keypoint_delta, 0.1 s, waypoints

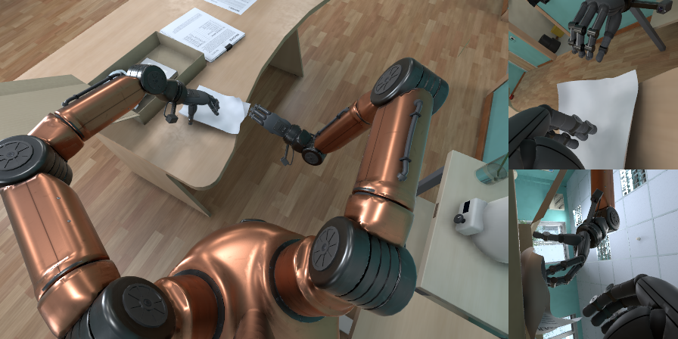R 9 606 489, -55 36 75, -63 -77 -9, 33, tips 13 17 105, 17 62 105, 3 63 105, -10 63 102. L -161 605 488, -1 100 0, -88 -1 -48, 79, tips 12 7 104, 18 -82 106, 4 -86 105, -11 -86 102. Camera 1401, 0 90 44, 100 0 0

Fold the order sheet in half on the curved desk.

R462518491533475529518478520t500500500i500500500m500500500r500499500 L499527501504500503497500497t500500500i501498500m500500500r500500500
